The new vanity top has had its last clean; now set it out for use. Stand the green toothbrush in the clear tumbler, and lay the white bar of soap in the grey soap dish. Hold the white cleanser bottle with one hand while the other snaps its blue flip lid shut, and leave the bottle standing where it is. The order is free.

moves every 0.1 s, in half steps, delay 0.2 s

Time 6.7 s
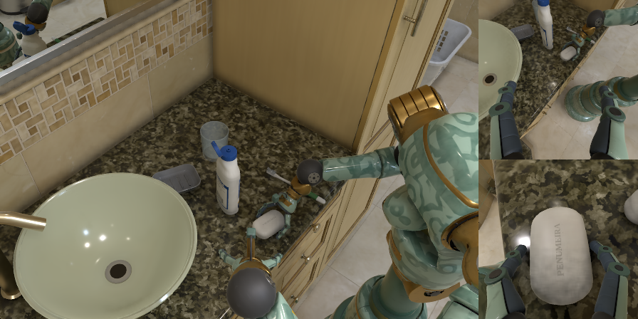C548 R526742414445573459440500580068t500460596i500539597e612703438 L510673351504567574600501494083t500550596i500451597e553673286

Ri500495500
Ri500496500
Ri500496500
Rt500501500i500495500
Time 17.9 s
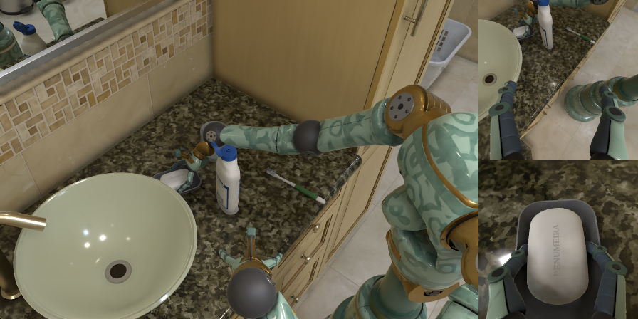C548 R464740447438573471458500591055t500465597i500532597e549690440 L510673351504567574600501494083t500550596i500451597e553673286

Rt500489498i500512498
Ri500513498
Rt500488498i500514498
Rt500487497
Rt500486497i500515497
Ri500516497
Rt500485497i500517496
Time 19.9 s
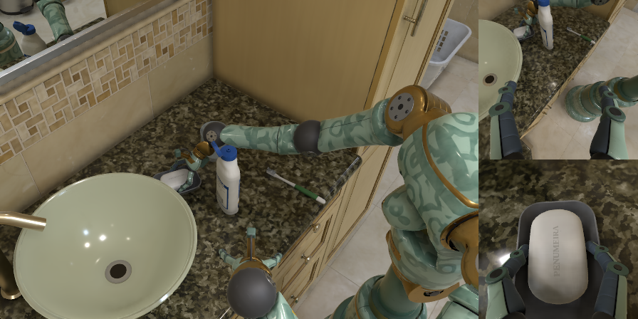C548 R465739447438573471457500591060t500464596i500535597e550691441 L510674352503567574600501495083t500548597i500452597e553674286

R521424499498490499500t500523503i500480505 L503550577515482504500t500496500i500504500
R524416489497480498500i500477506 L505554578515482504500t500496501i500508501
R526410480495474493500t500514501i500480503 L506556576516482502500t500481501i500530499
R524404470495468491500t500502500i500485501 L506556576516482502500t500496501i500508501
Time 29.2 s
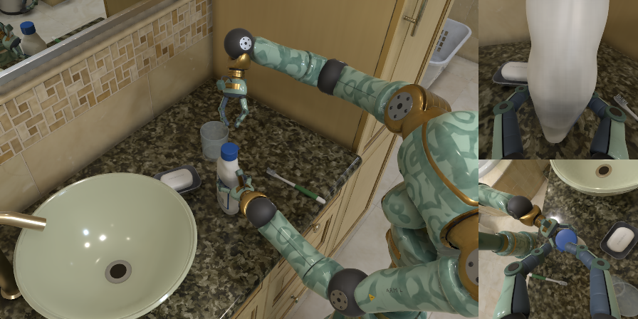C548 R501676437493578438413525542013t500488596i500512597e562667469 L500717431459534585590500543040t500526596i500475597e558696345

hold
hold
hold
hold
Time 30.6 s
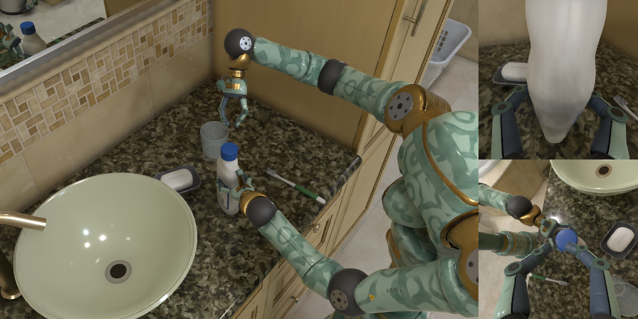C548 R501676437493578438413525542013t500488596i500512597e562667469 L500717431459534585590500543047t500529596i500472597e558696345

Lt500501500
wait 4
Rt500498501i500502501
Rt500489503i500512503
Rt500477503i500525503
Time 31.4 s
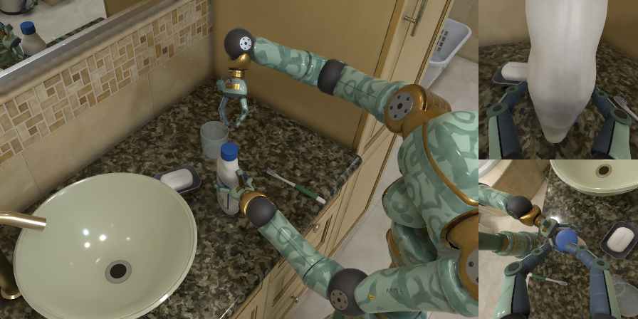C548 R501676437493578438413525542013t500488596i500512597e562667469 L500717431459534585590500543062t500537596i500464597e558696345

Rt500468499i500532499
Ri500525497
Rt500486497i500516496
Rt500494499i500508498
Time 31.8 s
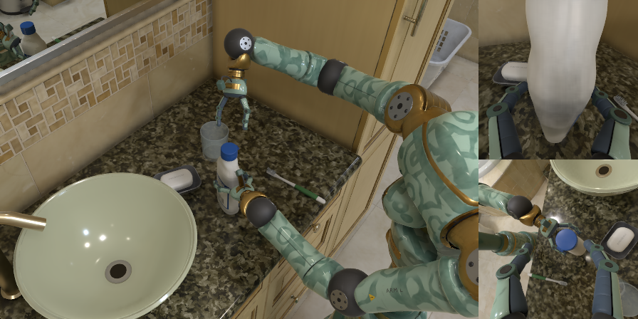C548 R501676437493578438413525542066t500461599i500538600e562667469 L500717431459534585590500543062t500537596i500464597e558696345

Rt500496499
Rt500497499
Rt500500499i500499500
R503500500496500502500t500509499i500489497 L510494485
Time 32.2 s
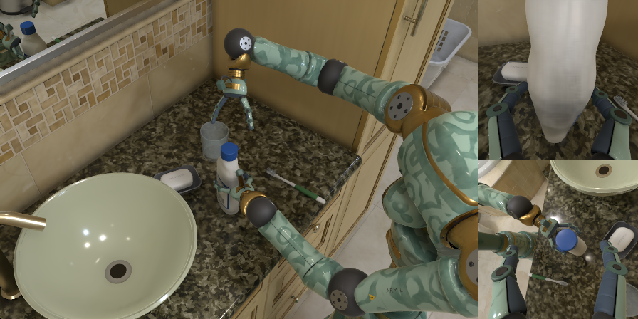C548 R501676437493578438413525542083t500451597i500549597e562667469 L500717431459534585590500543062t500537596i500464597e558696345

R500500503488502505500t500513496i500488496 L520490465
R497500503478504510500t500512494i500489493 L525486450
R496500502471504512500t500510491i500488489 L529484446t500501500i500499500
R496502505468506512500t500512491i500489491 L532482445t500510500i500487500
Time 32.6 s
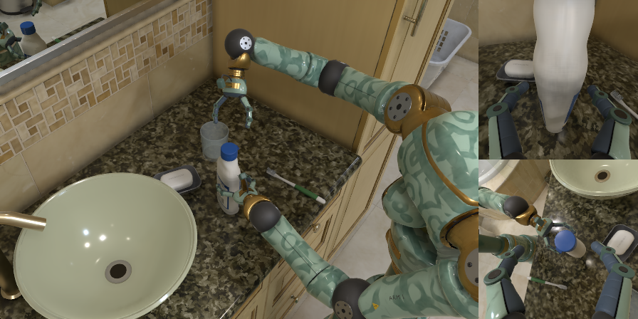C548 R500676438490574433412526541066t500461594i500538595e563668469 L503716426459534585590500543062t500537596i500464597e560699342

R495502506467506514500t500511494i500490494 L534480445t500513500
R498504506468506515500t500508497i500497498 L543472445502502501500t500510500
R499506504468508515500t500505499i500495499 L553460442502504501500
R500508506467508514500t500503500 L552458450
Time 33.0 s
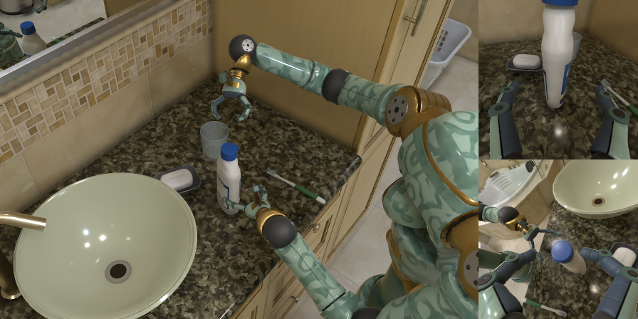C548 R499677439481554418411526538039t500475585i500525585e566673468 L510712414459534585590500543083t500548597i500452597e566704330

R503512505467508514500i500497500 L543466460
R508516507468510515500 L527478475
R512520508470512516500 L512490489
R518530507471516515500 Le503502505
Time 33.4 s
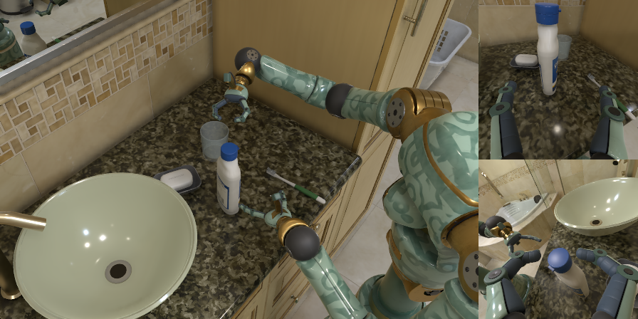C548 R498679440470529409411526537032t500478585i500522585e570682464 L520704404461534585591501542083t500550597i500451597e573707320

R525538508473520513500
R540548509480524511500
R554562508488530505500
R560566507494532498500
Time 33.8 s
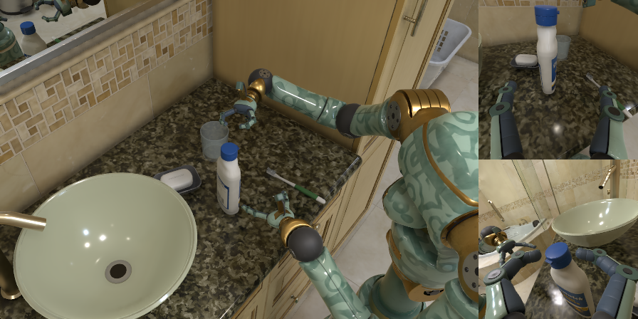C548 R502686443456505410414526544032t500479585i500521585e577692458 L520704404461534586591500542083t500550597i500451597e575708319

R560564504502532491500
R557558502507532485500
R554552502509530481500
R548546502510528479500
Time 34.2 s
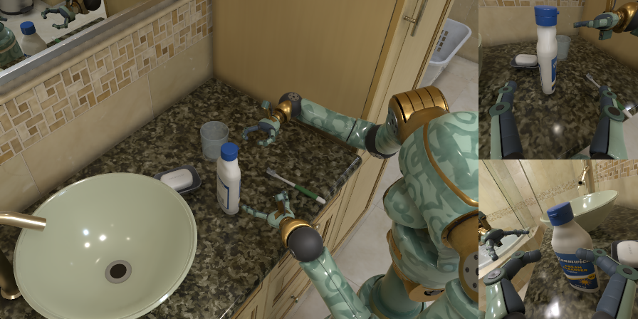C548 R515701445435505424428529563032t500479585i500521585e596701449 L520704404461534586591500542083t500550597i500451597e575708319

R544542501510526477500
R541540499510524477500
R538536499508524475500
R535532499508524473500
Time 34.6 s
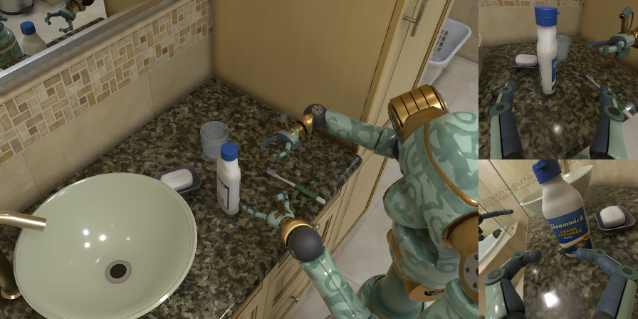C548 R525712446423522440449534579032t500479585i500521585e612700443 L520704404461534586591500542083t500550597i500451597e574708319

R533530499508522473500
R528528498508520473500
R527524497508520470500
R527522497508518470500
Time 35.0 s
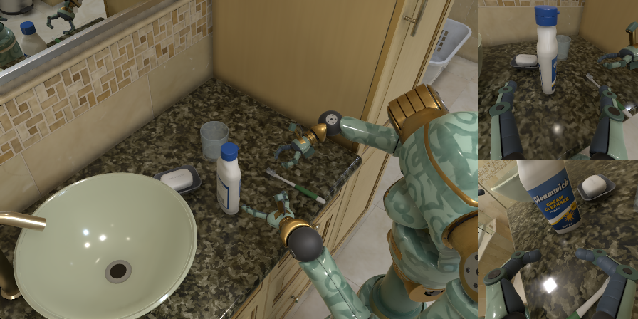C548 R532720446420542456471537588032t500479585i500521585e622697439 L520704404461534586591500542083t500550597i500451597e574707319

R525522498507518471500
R523522498505518470500
R520520499506518468500
R517516499506518468500
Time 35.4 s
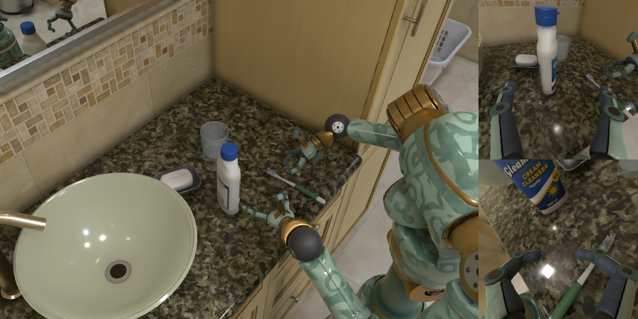C548 R537726446427562470493537593032t500479585i500521585e628693440 L520704404461534586591500542083t500550597i500451597e574707319

R517516499505516467500
R515516498505516467500
R514514499505516467500
R513512498505514467500
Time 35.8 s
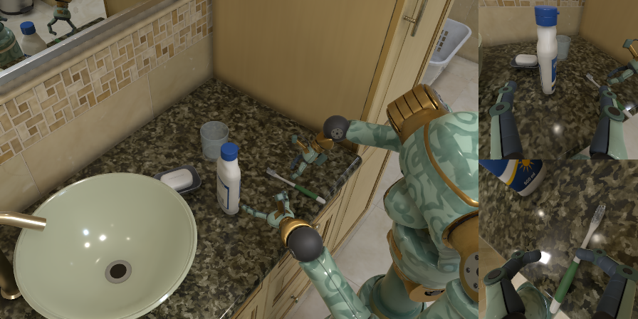C548 R541730447442580482514532594032t500479585i500521585e628693440 L520704404461534586591500542083t500550597i500451597e574707319

R513512498502514467500
R511512499502514467500
R510510498503514466500
R508510497503512466500
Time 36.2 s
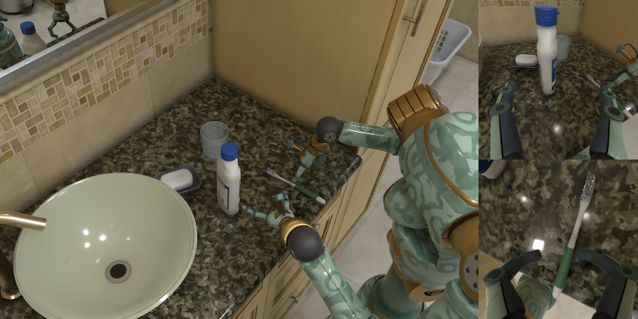C548 R544734447463592489532524592032t500479585i500521585e623695442 L520704404461534586591500542083t500550597i500451597e574707319

R507508498503512466500
R507508498502512467500
R507508498502510467500
R506506500501508472500
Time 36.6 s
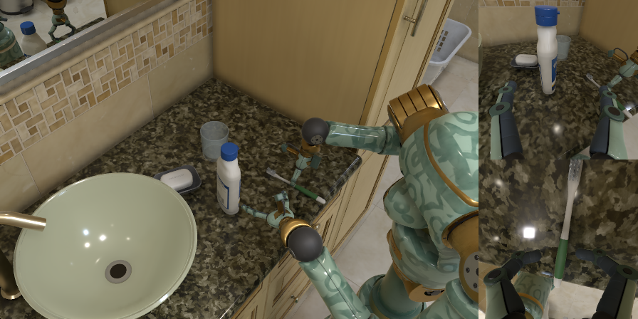C548 R545736447488599494545511589032t500479585i500521585e615697446 L520704404461534586591500542083t500550597i500451597e574707319

R504504498501508480500
R504502498501504487500
hold
R501498498500500500500
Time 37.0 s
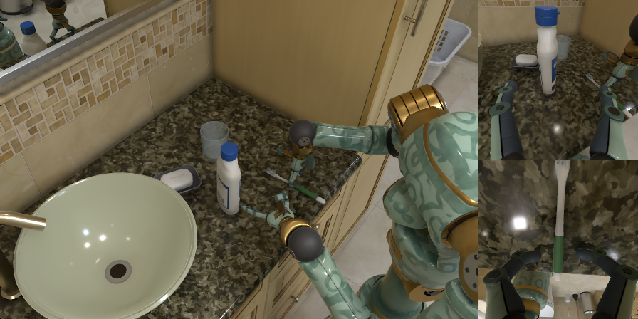C548 R546738447506600495552501585032t500479585i500521585e607699448 L520704404461534586591500542083t500550597i500451597e574708319

hold
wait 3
L500500500
hold
hold
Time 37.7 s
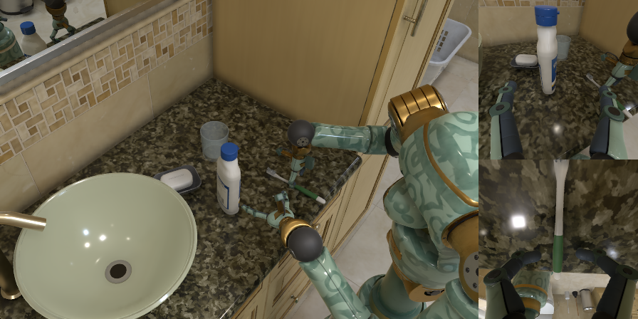C548 R547738447507600495552500585032t500479585i500521585e606699448 L520704404461534586591500542083t500550597i500451597e574708319

R503500497 L503498497
R503510497497504495500e490498505
R501520498492506488500t500504500i500496500e482496511
R502524501492506488500t500502499i500496499e479500509
R503526500494506489500t500503499i500496500
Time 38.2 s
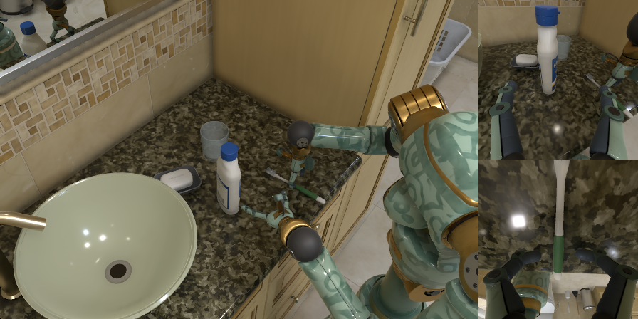C548 R547739447509599494553500585032t500479585i500521585e606699448 L520704404461534586591500542083t500550597i500451597e574707319

R503526497495504493500i500495498
R503524497t500501500i500499500
Rt500502499i500494498
R503502500t500500501i500501501
